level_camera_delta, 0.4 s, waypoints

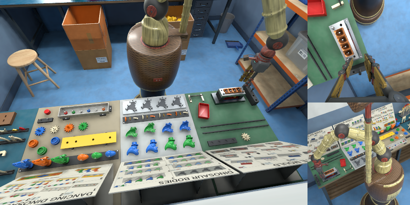R 568 682 626, -2 100 0, 20 1 98, 40. Base. Camera 800, 2 83 56, 100 -2 0

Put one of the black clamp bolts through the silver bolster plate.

R561505524500521498487 B500500500
